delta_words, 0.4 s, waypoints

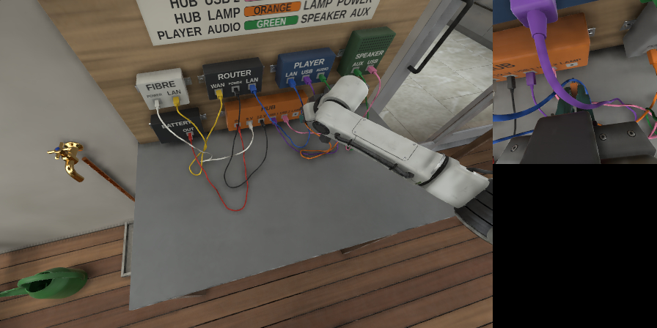R 206 496 515, -14 83 54, 97 0 24, 11. Base. Head -14 57. Camera 601, 0 84 54, 100 0 0

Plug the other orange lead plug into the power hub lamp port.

R left 6 down 29 away 25 tipaway 0 close 11 B500500500
